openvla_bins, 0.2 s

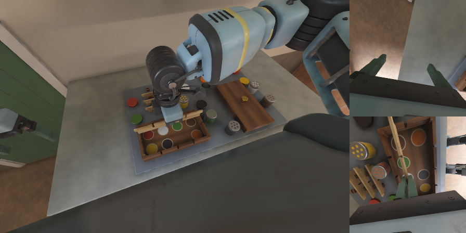R -17 15 431, 1 52 85, 32 81 -50, 4. L -422 78 359, 0 53 84, 95 -28 17, 110. Base. Head -19 58. Camera 464, 0 -53 -85

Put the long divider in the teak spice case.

133 139 125 128 128 128 1 128 128 128 128 128 128 255 128 128 128 128 128
